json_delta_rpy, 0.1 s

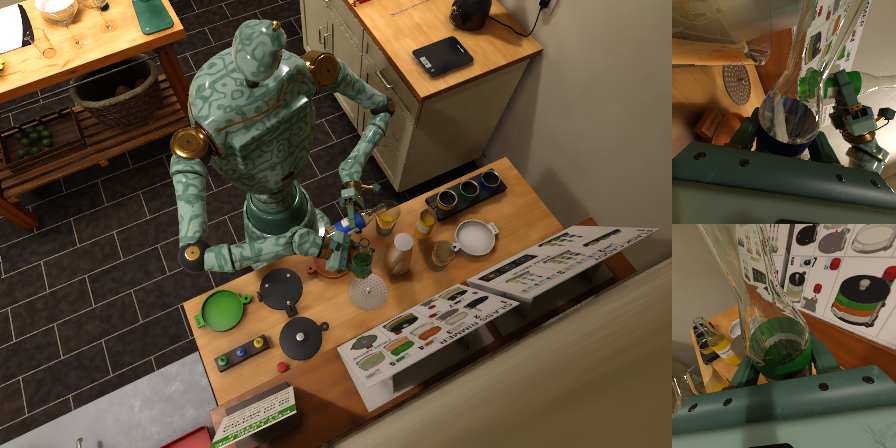R 606 -39 247, 72 60 -35, 64 -77 1, 57. L 466 42 144, 80 -59 -12, -11 -34 93, 57. Base. Camera 895 -412 1444, -33 29 -90, 66 76 0

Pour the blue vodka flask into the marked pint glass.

{"right": {"grip": 0.43}, "left": {"position": {"x": 0.3, "y": -0.8, "z": 3.2}, "rotation": {"roll": -1.8, "pitch": 0.9, "yaw": 0.1}, "grip": 0.42}}
